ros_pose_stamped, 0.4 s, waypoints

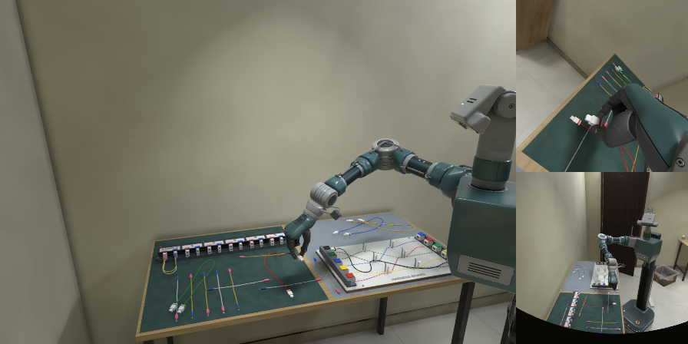R 538 66 152, 1 -1 -100, 55 84 0, 3, tips 16 33 124, 17 57 125, 7 45 63, -10 43 56, -22 41 51. Base. Camera 89 929 745, 55 -78 -29, -82 -57 -2
pose: {position: {x: 0.5385, y: 0.0660, z: 0.1520}, orientation: {x: 0.287, y: 0.958, z: -0.002, w: 0.006}}
gripper: {position: 0.0031}
thumb: {thumb_x: 0.0156, thumb_y: 0.0332, thumb_z: 0.1239}
index: {index_x: 0.0174, index_y: 0.0575, index_z: 0.1251}
middle: {middle_x: 0.0067, middle_y: 0.0453, middle_z: 0.0628}
ring: {ring_x: -0.0101, ring_y: 0.0433, ring_z: 0.0557}
little: {little_x: -0.0218, little_y: 0.0414, little_z: 0.0505}
base: {forward: 0.0000, left: 0.0000, turn_left: 0.000}

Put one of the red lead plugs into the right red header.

pose: {position: {x: 0.5381, y: 0.0812, z: 0.3112}, orientation: {x: 0.241, y: 0.970, z: -0.007, w: 0.024}}
gripper: {position: 0.0000}
thumb: {thumb_x: 0.0182, thumb_y: 0.0512, thumb_z: 0.1178}
index: {index_x: 0.0189, index_y: 0.0411, index_z: 0.1182}
middle: {middle_x: 0.0066, middle_y: 0.0453, middle_z: 0.0627}
ring: {ring_x: -0.0103, ring_y: 0.0436, ring_z: 0.0555}
little: {little_x: -0.0210, little_y: 0.0406, little_z: 0.0512}
base: {forward: 0.0001, left: 0.0001, turn_left: 0.000}
